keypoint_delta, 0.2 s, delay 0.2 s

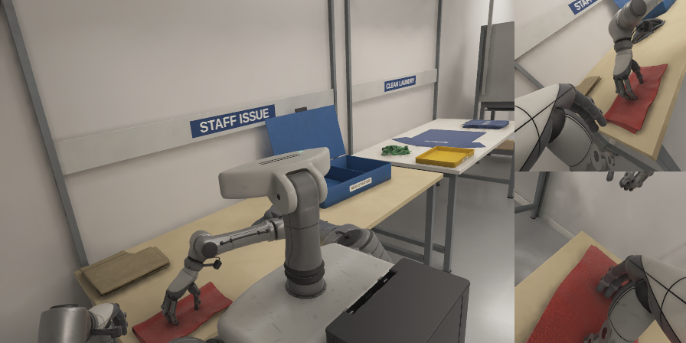R -310 729 896, 0 100 0, -75 0 -66, 65, tips 12 10 134, 25 91 135, 7 91 135, -11 92 131. L -409 597 657, -2 98 21, 11 21 -97, 40, tips 14 -23 134, 25 -79 135, 7 -79 135, -11 -79 131. Base. Camera 1549, -3 29 96, 99 11 0

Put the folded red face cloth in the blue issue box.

R500503500495500495507500505t500509500i500496501m500498501r500495500 L500500500500502496499500505t500500500i500500500m500500500r500500500
